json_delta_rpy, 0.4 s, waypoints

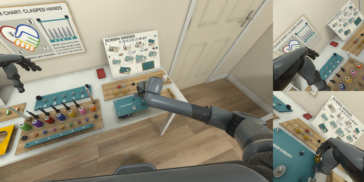R 546 -76 67, 0 0 -100, 97 24 0, 34, tips 16 21 124, 26 71 124, 6 72 125, -13 40 67. L 479 400 324, 0 1 -100, -100 -1 0, 96, tips 17 13 122, 29 -106 123, 6 -107 125, -18 -107 121. Base. Head -5 52. Camera 125 -6 645, 61 -5 -79, -9 -100 0

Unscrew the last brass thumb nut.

{"right": {"position": {"x": 0.4, "y": 0.4, "z": 0.7}, "rotation": {"roll": 0.2, "pitch": -0.2, "yaw": 0.8}, "grip": 0.19, "thumb": {"thumb_x": 0.0, "thumb_y": 9.1, "thumb_z": 0.0}, "index": {"index_x": -0.3, "index_y": -6.8, "index_z": 0.0}, "middle": {"middle_x": 0.0, "middle_y": -8.6, "middle_z": 0.1}, "ring": {"ring_x": -0.1, "ring_y": 0.1, "ring_z": -0.5}}, "left": {"position": {"x": 0.1, "y": 0.3, "z": -0.2}, "rotation": {"roll": -0.4, "pitch": 0.0, "yaw": -0.3}}, "base": {"forward": 0.0, "left": 0.0, "turn_left": 0.1}, "head": {"pan": -0.1, "tilt": -0.1}}
